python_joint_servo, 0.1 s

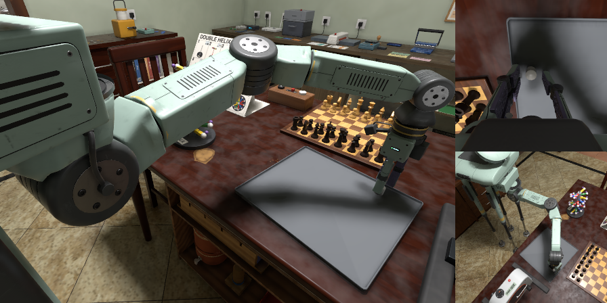R joints 6 101 104 67 74 82 -142, 730 -394 41, -1 0 -100, -95 31 0, 42. Torso joints 605. Base. Camera 107 -290 461, 72 42 -56, 51 -86 1
arm.servo_j([0.099, 1.768, 1.810, 1.161, 1.288, 1.436, -2.473])
arm.gripper.move(0.042)
torso.move(0.605)
base.move(0.000, 0.000, 0.000)

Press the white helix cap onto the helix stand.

arm.servo_j([0.097, 1.754, 1.822, 1.174, 1.305, 1.412, -2.484])
